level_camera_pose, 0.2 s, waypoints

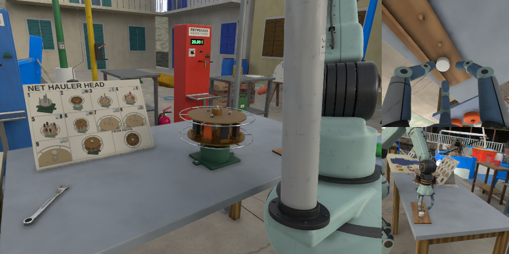R 547 339 984, 0 100 0, 59 1 81, 47, tips 0 -32 147, 27 16 147, -27 16 147. Base. Camera 403, 1 31 95, 100 -2 0
R637585496500600500559501581047t500500500i500500500m500500500 B500500500

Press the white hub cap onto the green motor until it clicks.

Rm501500500
